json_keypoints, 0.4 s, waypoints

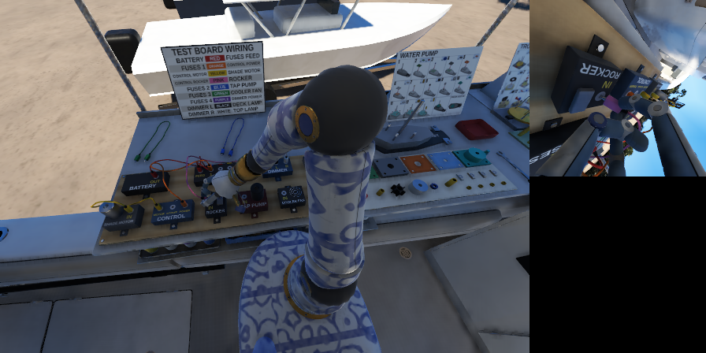R 351 293 72, -1 74 -67, -1 67 74, 20, tips 0 28 101, 11 3 144, -13 4 144. Base. Head -8 55. Camera 11 141 649, 57 -8 -82, -14 -99 0
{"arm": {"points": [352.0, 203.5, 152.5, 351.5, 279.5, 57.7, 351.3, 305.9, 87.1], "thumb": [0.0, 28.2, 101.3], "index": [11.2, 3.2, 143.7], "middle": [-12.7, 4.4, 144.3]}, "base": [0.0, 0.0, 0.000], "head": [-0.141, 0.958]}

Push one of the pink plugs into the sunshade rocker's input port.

{"arm": {"points": [353.2, 190.3, 155.9, 352.4, 269.1, 64.6, 352.3, 285.9, 82.4], "thumb": [0.0, 28.2, 101.9], "index": [-9.7, 1.4, 131.7], "middle": [8.7, 0.2, 132.5]}, "base": [0.0, -0.2, 0.000], "head": [-0.141, 0.955]}
